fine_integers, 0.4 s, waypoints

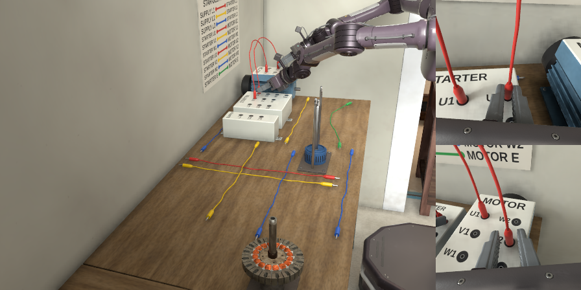R 702 -284 164, 80 30 -52, 35 -94 0, 24. L 741 -90 101, 84 -15 -52, -17 -98 0, 10. Base. Camera 274 1588 667, 34 -84 -43, -93 -35 -5
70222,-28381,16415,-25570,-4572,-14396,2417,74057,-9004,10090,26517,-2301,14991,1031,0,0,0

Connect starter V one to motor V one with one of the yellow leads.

69848,-28523,16615,-25454,-4656,-14499,3431,73799,-8888,10290,26584,-2304,14915,3716,8,17,4
